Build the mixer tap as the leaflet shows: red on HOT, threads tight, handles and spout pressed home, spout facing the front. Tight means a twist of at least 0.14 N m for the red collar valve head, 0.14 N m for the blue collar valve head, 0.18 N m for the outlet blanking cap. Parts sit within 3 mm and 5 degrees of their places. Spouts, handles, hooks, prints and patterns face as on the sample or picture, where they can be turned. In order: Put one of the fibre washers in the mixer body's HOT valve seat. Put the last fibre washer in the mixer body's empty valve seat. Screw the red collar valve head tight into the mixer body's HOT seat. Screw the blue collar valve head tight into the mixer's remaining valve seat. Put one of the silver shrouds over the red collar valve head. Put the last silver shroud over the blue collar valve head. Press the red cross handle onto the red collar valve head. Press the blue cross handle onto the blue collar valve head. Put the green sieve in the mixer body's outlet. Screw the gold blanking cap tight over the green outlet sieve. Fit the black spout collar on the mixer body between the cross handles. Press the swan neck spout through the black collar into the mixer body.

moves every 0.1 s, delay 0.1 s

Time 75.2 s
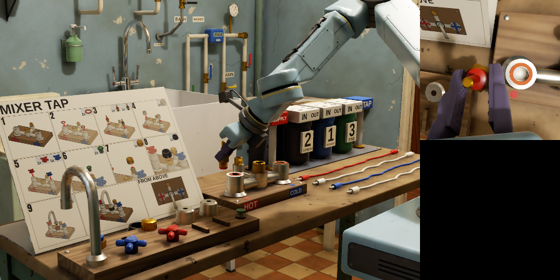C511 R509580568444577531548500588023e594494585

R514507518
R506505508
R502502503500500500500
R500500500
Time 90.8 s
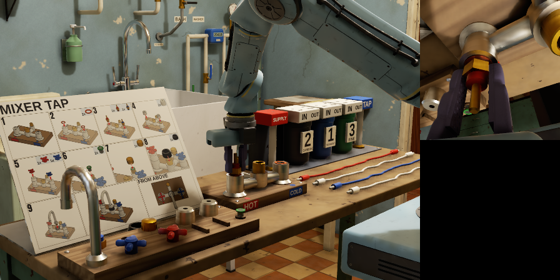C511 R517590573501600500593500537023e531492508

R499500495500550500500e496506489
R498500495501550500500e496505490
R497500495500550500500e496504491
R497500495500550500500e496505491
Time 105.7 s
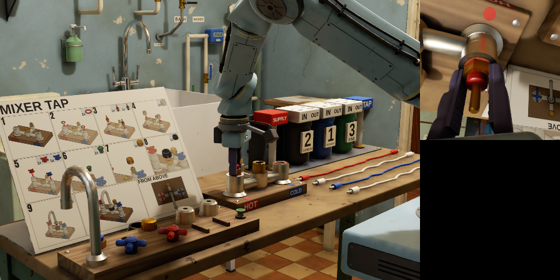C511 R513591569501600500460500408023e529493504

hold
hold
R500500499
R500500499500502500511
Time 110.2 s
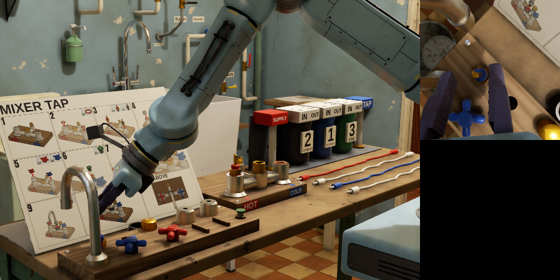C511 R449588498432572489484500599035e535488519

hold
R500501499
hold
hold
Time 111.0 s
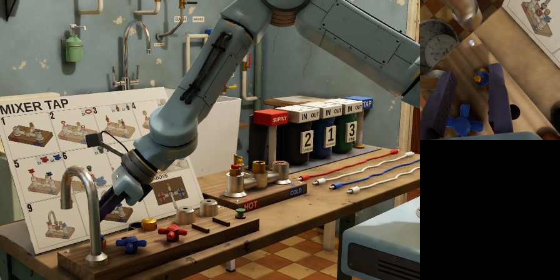C511 R448590497431571485479500598035e534493528

R501518498e493518514
R501519498e493519513
R501518498e494519512
R500515499e495517510
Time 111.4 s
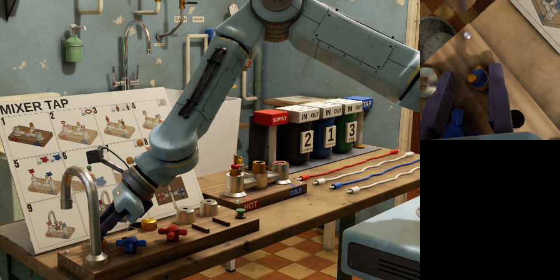C511 R448597497431571484478500597035e531500533

R500511499e497512507
R500505498
hold
hold
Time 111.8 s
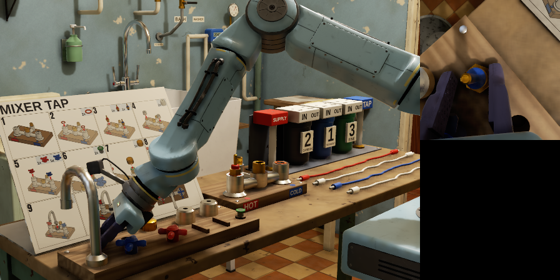C511 R449602496431571484478500598035e529506536

R500500500500500500465
hold
hold
hold
hold
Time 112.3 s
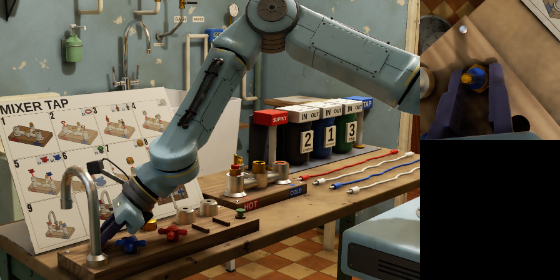C511 R449602496431571484478500597023e529506536

hold
hold
hold
R500492501e503495502
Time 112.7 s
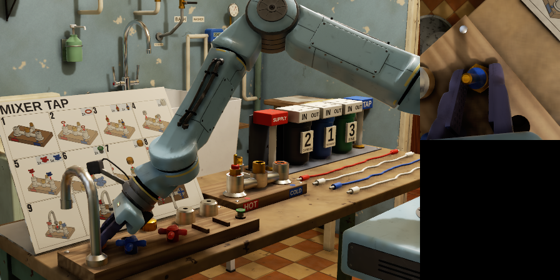C511 R449602496431571484478500597023e529506536

R501482502e508488505
R507472508500502500500e515480509
R515468516500505500500e521473511
R523468525500507500500e527469514
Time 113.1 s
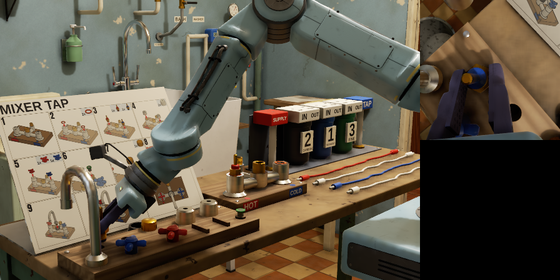C511 R450594499431570486480500598023e533501538

R529473532500508499500
R532478536500510500500
R533481538500511500500
R534484538500511500500
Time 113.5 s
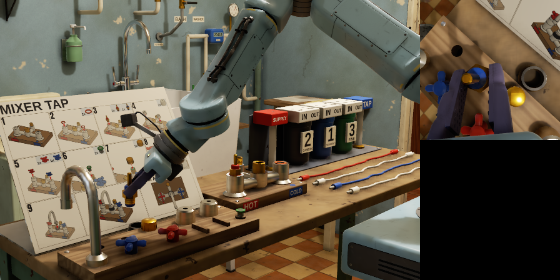C511 R463582513429570495493500600023e545488544

R534485539500512500500
R535486539500513500500
R535487540500513500500
R535489540500513500500
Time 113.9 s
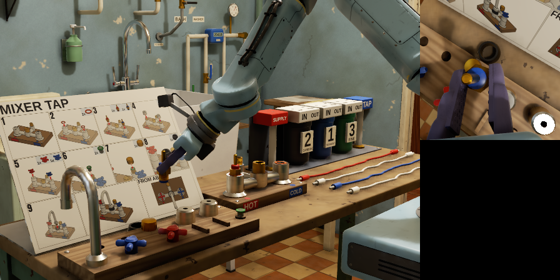C511 R478576530430571508511500599023e559479550

R535490539500513500500
R536491539500514499500
R536492540500514499500
R536494540500514500500
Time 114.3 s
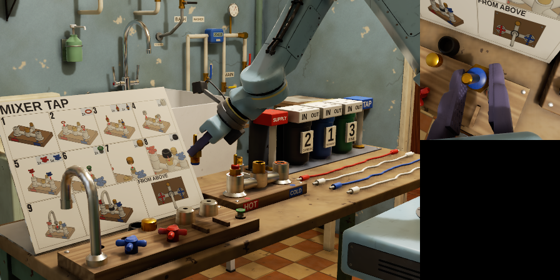C511 R494571547433571521531500595023e573471553

R537494541500514500500
R537495540500513500500
R537497540501513500500
R536499540501513500500
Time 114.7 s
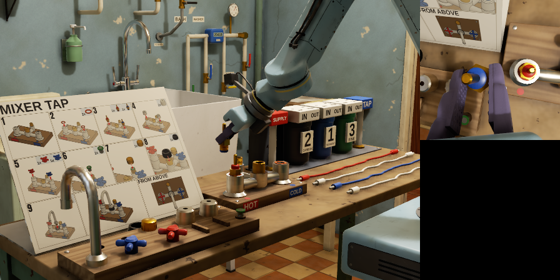C511 R509569564438571534549501587023e586467554

R537500541500513500500
R537503540500512500500e527502513
R537506540500512500500e529507518
R537509540500511500500e528510520
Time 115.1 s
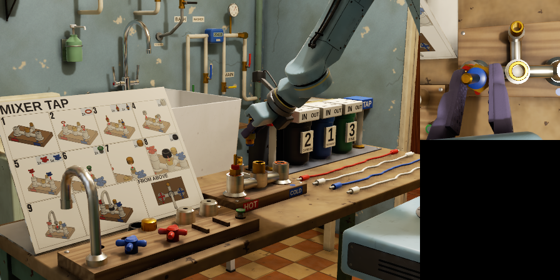C511 R525570582446571546565500576023e597466558

R536512538500510500500e529515524
R532518534500509500500e527521528
R528523530500508500500e526527531
R519522520500506500500e518525526
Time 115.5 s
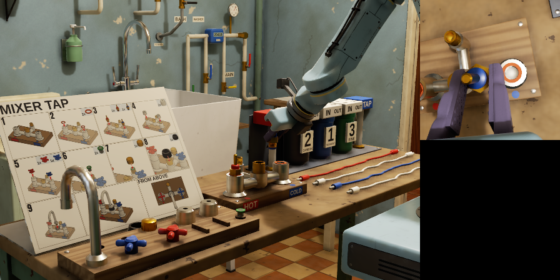C511 R538575596452571552574500567023e610472568

R511517512500504500500e508518518
R505509505e502509509
Re500503503
hold
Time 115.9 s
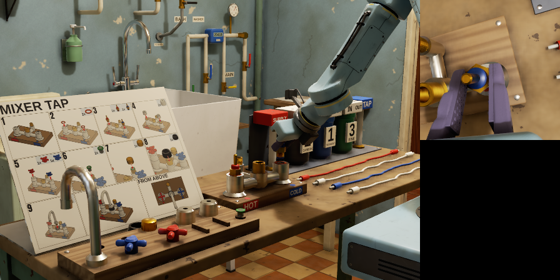C511 R544582602456571555578500562023e615480576

hold
R500506499501500500500e504510508
R501512499e509520516
R501514499e513526520
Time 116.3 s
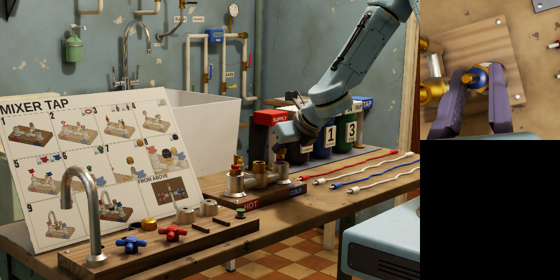C511 R544584602456570556578500562023e615481578

R500512499e515527520
R500507500e510517512
Re504507504
hold
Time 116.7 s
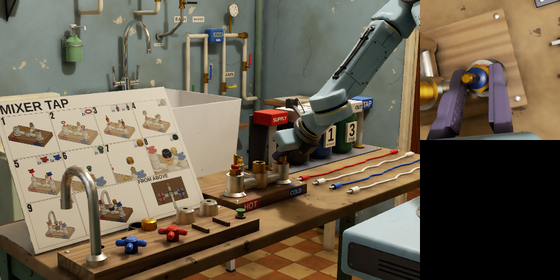C511 R545588602456570556578500562023e620491585

hold
R499501500500500500512
hold
hold
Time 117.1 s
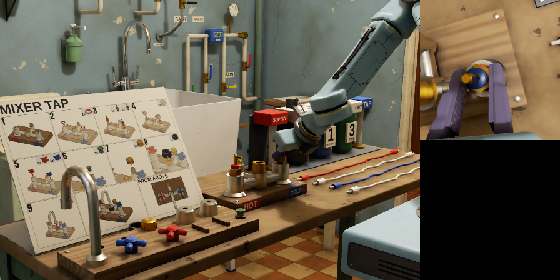C511 R545588602456570556578499562026e621491585

hold
R499500500500498499500
R500500501499490499500e520507503
R501499503498482499500
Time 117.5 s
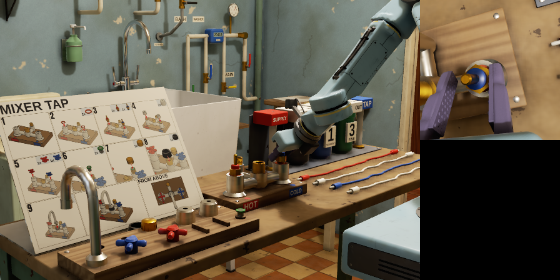C511 R545588602455570555577499564035e621491585

R501500503496482496500
R499501501494486491500
R498501500492488489500
R500501501491488488500
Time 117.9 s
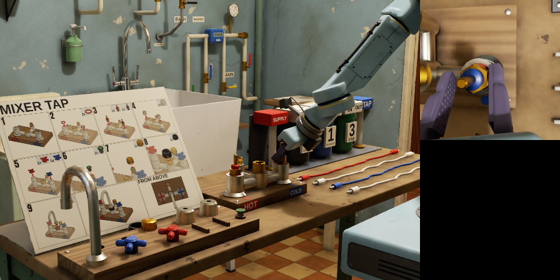C511 R544588603450578538559498581035e626489583

R500501500492488489500
R498500500494490491500
R499500500496493492500
R499500500497494493500
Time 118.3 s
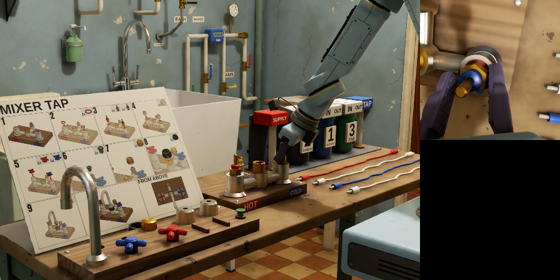C511 R544589603458588522545499589035e609477573

R499500500497494494500e453489475
R499500500497494494500
R499500500498494493500
R501500500498494493500
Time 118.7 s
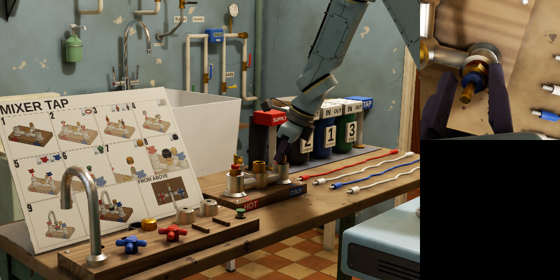C511 R544589603464592515537499593035e589472563

R501500501497494493500
R501501500497494493500
R500502500497493492500
R499502500497488487500
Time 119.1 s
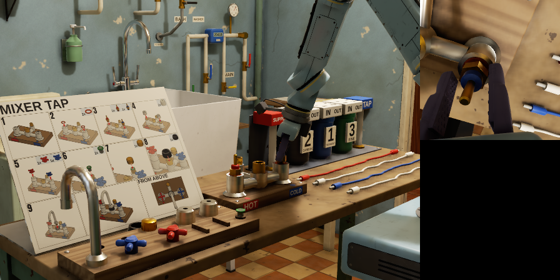C511 R544589603472596508528500596035e578472557

R498502500497483480500
R497502500497480478500
R497501498499479486500e470512487
R498500497500479495500
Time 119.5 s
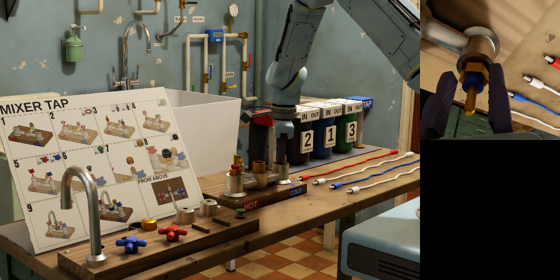C511 R543589603496600500505500600035e563477551

R499500497500486499500
hold
hold
hold
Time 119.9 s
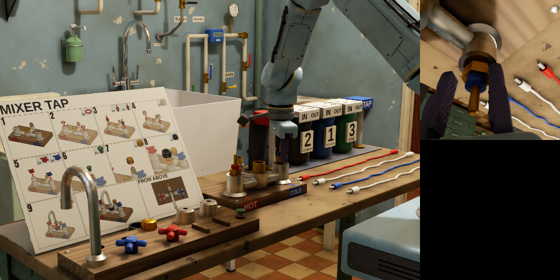C511 R543590602500600500485500599035e560478550

R500500500500500500479
hold
hold
hold
